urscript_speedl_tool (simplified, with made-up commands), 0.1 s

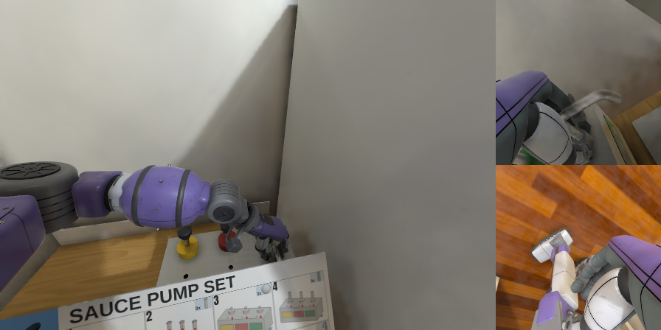R 187 859 -251, -28 51 82, -23 79 -57, 30, tips 15 25 124, 21 69 125, 4 69 126, -12 70 122. L 63 410 286, 3 100 1, -97 4 -25, 11, tips 15 -32 124, 24 -60 126, 6 -57 125, -10 -43 55. Base. Camera 1330, 0 45 89, 100 0 0

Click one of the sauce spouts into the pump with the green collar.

right: speedl(in_tool([0.000, 0.000, 0.000, 0.00, 0.00, 0.00]), a=5)
right: rq_move(176)
right: set_thumb([0.000, 0.000, 0.000])
right: set_index([0.000, 0.000, 0.000])
right: set_middle([0.000, 0.000, 0.000])
right: set_ring([0.000, 0.000, 0.000])
left: speedl(in_tool([0.001, 0.001, -0.016, 0.00, 0.00, 0.00]), a=5)
left: rq_move(216)
left: set_thumb([-0.001, 0.011, 0.001])
left: set_index([-0.003, -0.016, 0.002])
left: set_middle([-0.001, -0.010, 0.000])
left: set_ring([0.000, 0.000, 0.000])
set_base([0.000, 0.000, 0.00])
